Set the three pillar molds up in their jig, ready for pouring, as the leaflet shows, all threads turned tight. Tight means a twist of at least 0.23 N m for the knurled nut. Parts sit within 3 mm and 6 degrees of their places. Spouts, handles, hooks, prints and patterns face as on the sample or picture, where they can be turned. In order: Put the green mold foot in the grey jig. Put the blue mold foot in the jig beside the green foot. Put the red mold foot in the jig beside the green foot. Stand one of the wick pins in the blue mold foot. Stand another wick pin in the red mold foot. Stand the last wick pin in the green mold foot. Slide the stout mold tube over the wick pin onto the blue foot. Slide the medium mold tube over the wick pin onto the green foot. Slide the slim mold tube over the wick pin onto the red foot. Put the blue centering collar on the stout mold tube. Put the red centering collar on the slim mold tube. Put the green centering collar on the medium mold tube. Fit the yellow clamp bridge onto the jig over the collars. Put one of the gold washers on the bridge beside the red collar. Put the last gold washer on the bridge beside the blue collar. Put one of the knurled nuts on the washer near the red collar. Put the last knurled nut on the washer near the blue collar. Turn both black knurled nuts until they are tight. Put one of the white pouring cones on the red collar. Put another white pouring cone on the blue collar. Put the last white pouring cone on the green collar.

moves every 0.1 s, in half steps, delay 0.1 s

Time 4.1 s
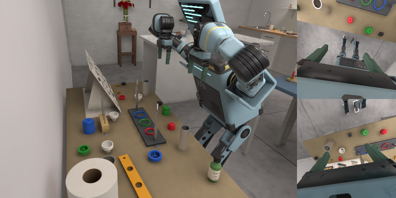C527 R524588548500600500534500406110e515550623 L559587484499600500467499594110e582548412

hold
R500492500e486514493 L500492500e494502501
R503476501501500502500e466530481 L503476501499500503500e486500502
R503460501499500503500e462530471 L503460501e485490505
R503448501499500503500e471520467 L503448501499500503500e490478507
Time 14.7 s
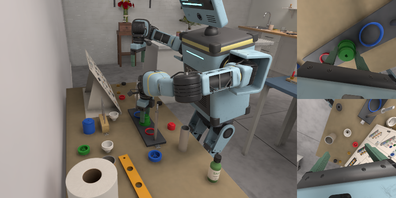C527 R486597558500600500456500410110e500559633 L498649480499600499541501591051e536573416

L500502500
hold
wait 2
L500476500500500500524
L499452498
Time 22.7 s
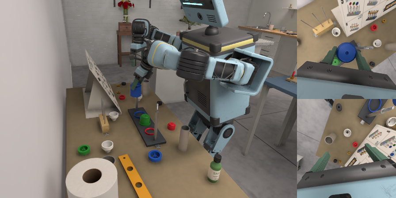C527 R486597558500600500456500410110e500558633 L485611498460590517542501591059e538553417

L523596516
L509600505e486554507
L503584501500502500500e490544507
L500560500e495534504
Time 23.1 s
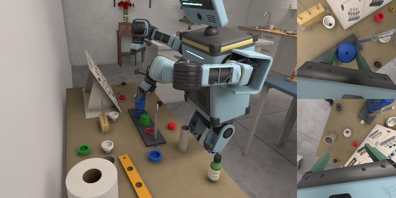C527 R486598558500600500456500410110e500559633 L490632500460590518543501590059e534563419

L500530500
hold
L500502500
hold
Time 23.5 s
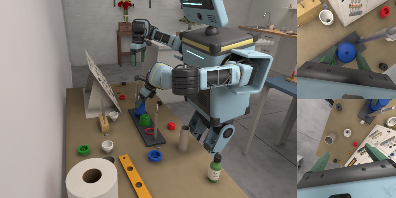C527 R486597558500600500456500410110e500559633 L490638500460590518544502590059e534568420

hold
L500506500
L502518499502500499500
L502522499
L500516500
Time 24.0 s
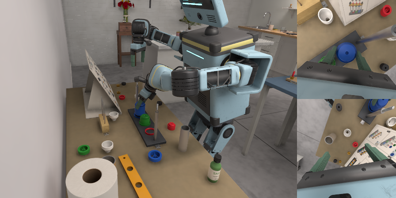C527 R486597558500600500456500410110e500559633 L490641500461590518544501590059e534570420

L500512500
L500512500
L500510500
hold
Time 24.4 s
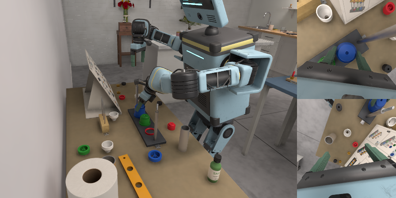C527 R486597558500600500456500410110e500559633 L490644500460590518544501590059e534572420

hold
L500504500499500498513
hold
hold
hold
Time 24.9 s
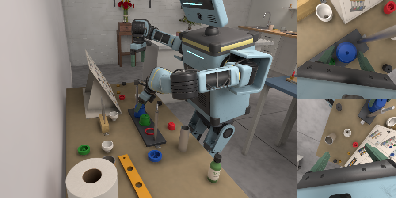C527 R486598558500600500456500410110e500559633 L490644500461590518544501590072e534573420

hold
hold
L500478500
L504456498
L517442490497500495500e506454490
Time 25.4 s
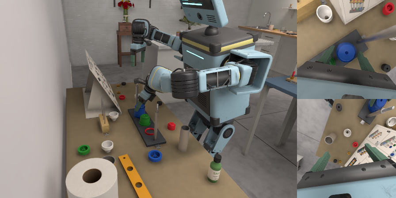C527 R486597558500600500456500410110e500559633 L490641500461590518544501590072e534572420

L534444479494500487500
L554468465489500481500
L574500456486502476500
L583524452486502471500
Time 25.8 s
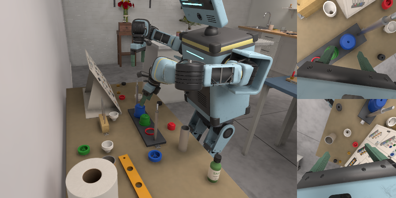C527 R486597558500600500456500410110e500559633 L499632495471595513544501590072e536563416

L585534451484502470500
L587540450484502470500e512504483
L587540450484500470500e510506484
L581536451484500470500e510510484
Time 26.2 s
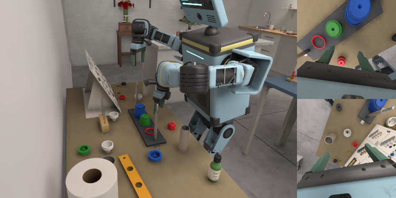C527 R486597558500600500456500410110e500559633 L518639484493600503545501589072e539563412

L574534456485502474500e509514487
L557524466489502481500e506510490
L540516477493500486500
L519508489
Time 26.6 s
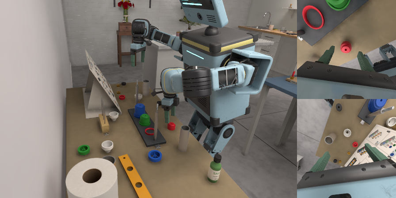C527 R486598558500600500455500410110e500559633 L533646476511599493546501589072e542566408

L505502497
L500500500499500498500
hold
hold
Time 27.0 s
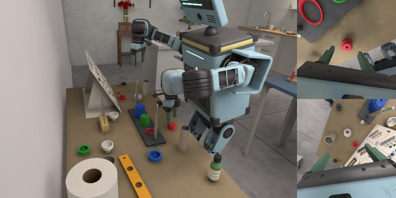C527 R486597558500600500456500410110e500559633 L534646475513599493546501589072e542566408

L498514501
L500530500
L500536500
L500534500
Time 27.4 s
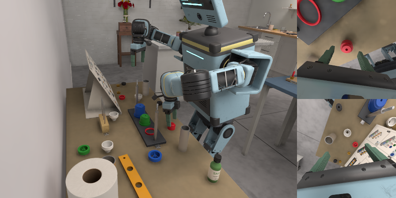C527 R486597558500600500456500410110e500559633 L534651475513599493546501589072e541568409

L500528500
L500520500
L500512500
hold
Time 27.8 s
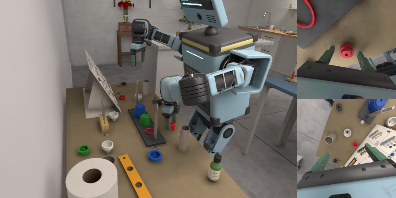C527 R486597558500600500456500410110e500559633 L534656475513599492546501589072e541573409

hold
hold
L500500500500500500464
hold
hold
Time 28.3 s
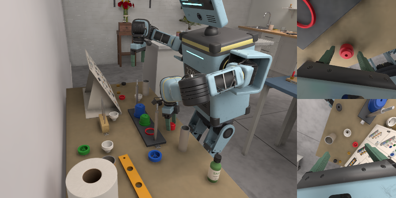C527 R486597558500600500456500410110e500559633 L534656475513599492546501589062e541573409

hold
hold
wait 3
R492486488500500500460 L491482495500504500500
R484474476501500502460 L480466490500508500500
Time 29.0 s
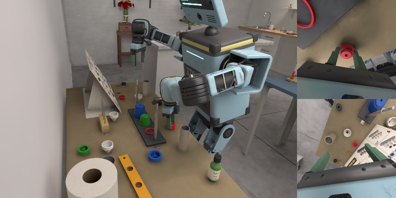C527 R486597558500600500455500410110e500558632 L534656475513599492546501589042e541572409

R478474462501498502460 L465462481500512500500
R472484451501498502460e473478453 L455466475500516500500e507468492
R461492437502498504460 L438466467500522500500e510468493
R452494423503496505461 L427468462500526500500e508474494
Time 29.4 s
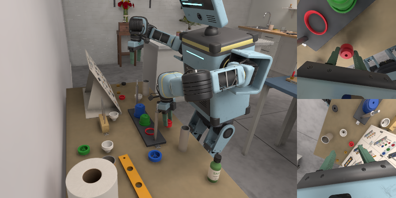C527 R481593551499600501456500410063e495555625 L527649471512599491553501585042e542567408

R448498414503496505500 L426474460500528500500
R446500410502496504500 L433482465498528501500
R444496409501496506500 L445492473499526503500
R445496411501496506500 L459506479501522502500
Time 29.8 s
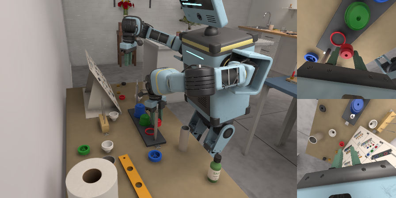C527 R469592530496600503459501409024e486551601 L510643462510599488571501570042e543563407

R447498412503496505500 L475520485500518500500
R444498409503496505500 L485524492498514501500
R444498409501496506500 L495518498500508500500
R445498411501496506500
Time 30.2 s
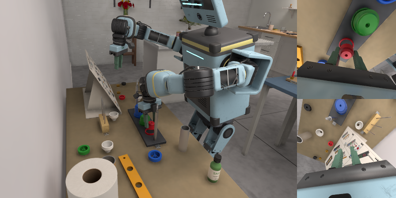C527 R459592513492600504461501408024e484550584 L506646459508599487579501562042e543565407

R445500411501496506500
R447508412501496506500
R452528423501496506500
R460552439501498506500
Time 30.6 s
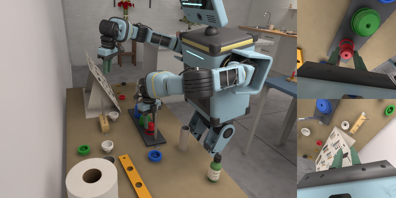C527 R448592493489599505464501407024e486551559 L506647459508599487580501561042e543566407

R474576464500498504500
R485584483
R493572494
R499550498
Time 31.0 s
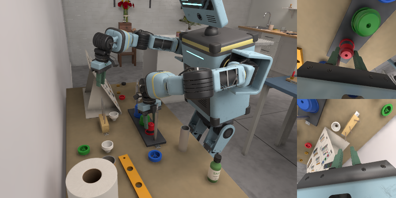C527 R442609484486599505465500406024e489560547 L506647459508599487580501561042e543566407

R500524500
hold
hold
R499518503 L499512498
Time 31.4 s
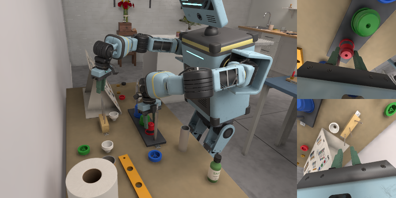C527 R442613483486599505466500406024e488562548 L506647459508599487579501561042e543566407

R500538504 L499524498
R499548503 L500524500e496508506
R500544500 L498516501
R502536499 L500512500
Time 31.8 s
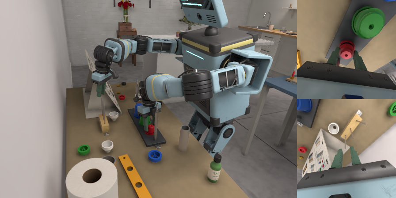C527 R442620484486599505466500406024e487565549 L506651459509599487580501561042e542568408

R502530499 L503514501
R500514500 L500508500
R500504500501500502500
hold
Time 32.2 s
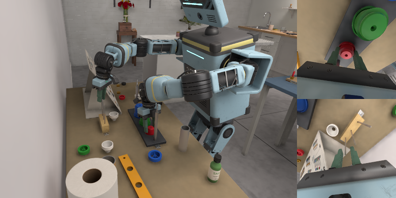C527 R442626484486599505466500406024e487568549 L506652459508599487579501561042e542568408

hold
R500498500500500500476 L500504500500500500513
hold
hold
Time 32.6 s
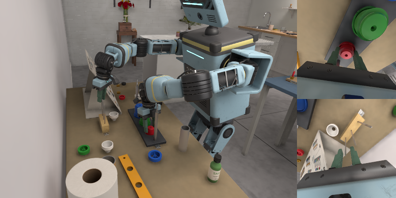C527 R442626484485599505466500406022e487568549 L506653459508599487579501561043e542568408

hold
hold
hold
hold
R500480500 L500480500
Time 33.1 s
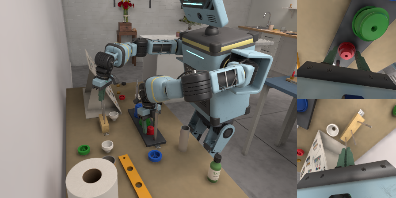C527 R442626484485599505466500406003e487568549 L506653459508599487580501561055e542569408

R500460500 L500456500
R500446500 L497434499501500502500
R502448499 L496426495504500503500
R512454503 L490434485506500504500e522462481
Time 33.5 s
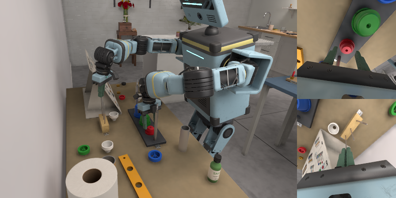C527 R442619484485599505465500406003e488564549 L505645459508599488579501561055e543564407

R523464507 L482448471506500504500
R529474510 L472456460506500504500
R536482512500502500500 L466454452504500505500
R552486515 L462454443504500505500
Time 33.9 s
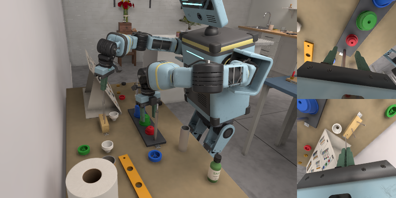C527 R446610485485599505466500406003e487560553 L502632454505600492579501561055e549558402

R565484520501502497500 L457452436507500506500
R581482526501502497500e493476550 L457454436507500506500
R595482528 L461456441506500504500
R601482532500504500500 L470466456504500503500
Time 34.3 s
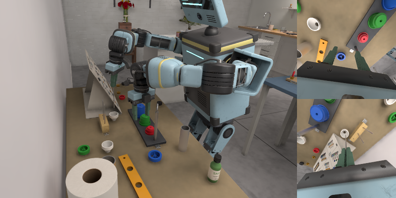C527 R460607490485599506464500407003e484556563 L493621440501600497579501561055e555556397

R600480533 L479478470502500504500
R596482530501504497500 L489490485
R588482527
R570486522
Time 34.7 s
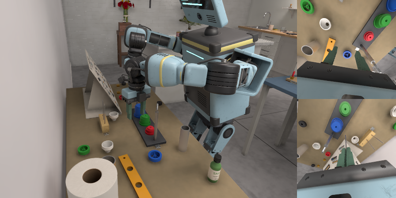C527 R481603497485599506462500408003e484552571 L489616433499600499579501561055e556556396

R549492514
R525496506 L500502500
hold
hold
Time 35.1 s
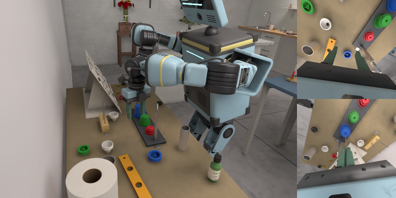C527 R493600501486599506461500408003e484550573 L489616433499600499579501561055e556556396

hold
R500512500500502500500
R497524499
R497530499 L500500500
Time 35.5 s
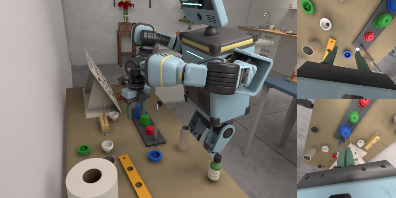C527 R493601501486599506461500408003e484550573 L489616433499600499579501561055e556556396

R500528500
R500524500
R500520500
R500526500
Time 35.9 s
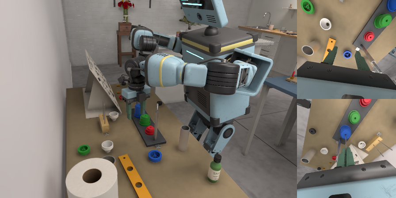C527 R492607501486599506461500408003e483554573 L489616433499600499579501561055e556556396

R500534500
R500540500
R500542500e498514501
R501540502
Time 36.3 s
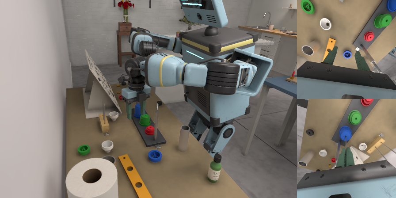C527 R492614501486599506461500408003e482557573 L489616433499600499579501561055e556556396

R500534500
R500530500
R500518500
R500508500
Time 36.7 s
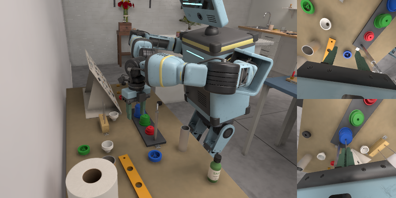C527 R492622501486599506461500408003e482561573 L489616433499600499579501561055e556555396

hold
hold
hold
R500502500500500500515
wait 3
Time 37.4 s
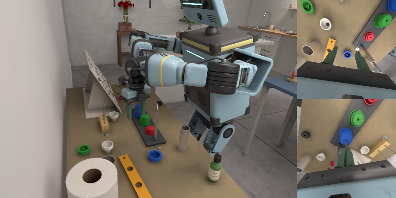C527 R492623501486599506461500408003e482561573 L489616433499600499579501561055e556555397

hold
hold
hold
hold
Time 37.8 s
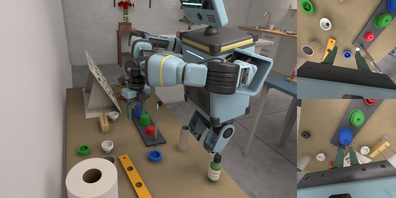C527 R492623501486599506461500408018e482561573 L489616433499600499579501561055e556555396

hold
hold
R500478500 L490488507500500500469
R500454500 L481476516503500501500
R496430502 L472478524504500503500e479484521
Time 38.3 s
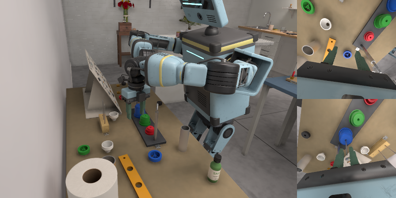C527 R493621501486599506461500408018e482560573 L488615433499600499579501561050e556555397

R494418505499500498500 L464488531504498503500
R479422517498500496500 L448496540504498503500
R462436531497500495500 L438500547504498505500
R444464546496500491500 L429504556506496504500
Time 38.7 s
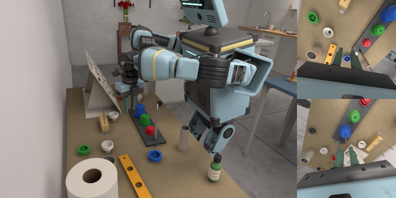C527 R490605502487599505461500408018e483553576 L480612440497600502579501561024e549553403

R433490554495500489500 L424504560507496506500
R432518557496500486500 L424504563507498506500e448510571
R436534552497500488500 L426506559505498506500
R451554541497500493500 L429504556505496506500
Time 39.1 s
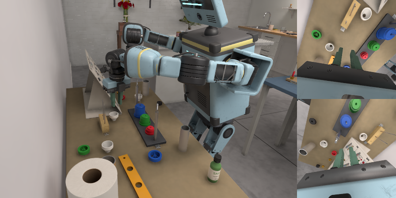C527 R477602513495600502461500408018e483555589 L464613452494600506578501563024e537556417

R468568526497500495500 L435506551504496505500
R484560512e498526514 L450504539504498505500
R493542503e499514507 L466502527
R500522500 L484500512
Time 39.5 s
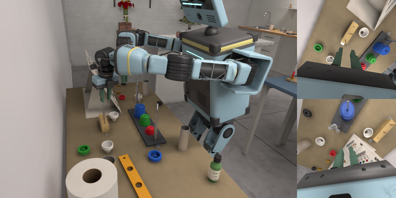C527 R469614519500600500461500408018e483563595 L450614463491599510576501565024e528560433

L495498503501500502500
hold
hold
L500516500
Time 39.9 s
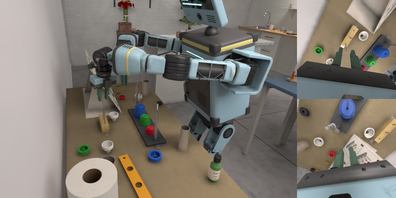C527 R469617519500600500461500408018e482564595 L448614464490599510576501565024e527561436

L500532500
L500540500
L499538498
L499532498
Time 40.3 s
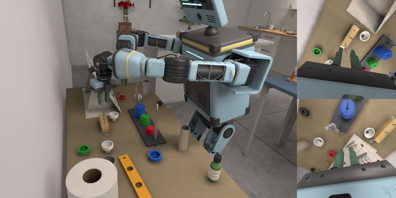C527 R469617519500600500461500408018e482564595 L448619464490599510576501565024e527564435

L500524500e500506500
L500510500e501498502
L500502500
hold
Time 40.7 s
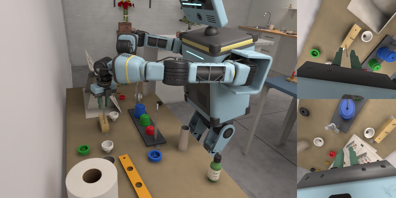C527 R469617519500600500461500408018e483564595 L448624464490599510576501565024e527566435

hold
L500500500500500500476
hold
hold
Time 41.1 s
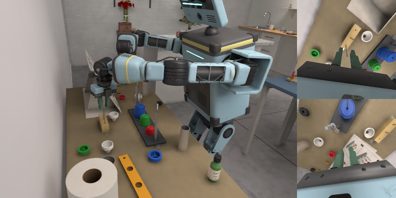C527 R469617519500600500461500408018e483564595 L448625464490599510576501565022e527566436

hold
hold
hold
L500482500
